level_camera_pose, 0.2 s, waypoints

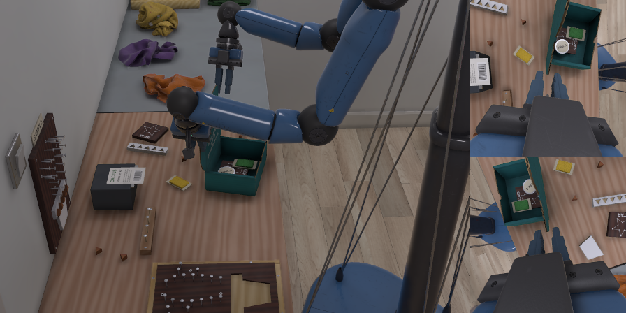R -46 976 1725, -11 87 -49, -98 0 21, 18. L -107 977 1435, 10 86 49, 98 0 -21, 18. Base. Camera 1173, -1 58 82, 100 1 0
R489744681489587451402500521018 L473744609510586549598500479018 B500500500

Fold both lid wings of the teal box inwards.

R488748680 L474748611
